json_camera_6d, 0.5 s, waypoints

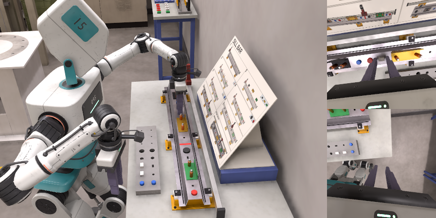R -146 241 1042, 3 84 55, -17 54 -82, 31. L 77 2 1589, 3 84 54, 7 54 -84, 34. Base. Camera 982, -3 -84 -55
{"right": {"position": [-0.146, 0.241, 1.042], "rotation": [0.985, 0.071, -0.160, -0.173, 0.543, -0.822], "gripper": 0.031}, "left": {"position": [0.077, 0.002, 1.589], "rotation": [0.997, -0.062, 0.038, 0.065, 0.541, -0.839], "gripper": 0.034}, "base": [0.000, 0.000, 0.000]}

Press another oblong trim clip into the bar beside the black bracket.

{"right": {"position": [-0.146, 0.241, 1.042], "rotation": [0.985, 0.072, -0.160, -0.173, 0.543, -0.822], "gripper": 0.031}, "left": {"position": [0.068, -0.002, 1.579], "rotation": [0.998, -0.056, 0.040, 0.064, 0.543, -0.837], "gripper": 0.035}, "base": [0.000, 0.000, 0.000]}
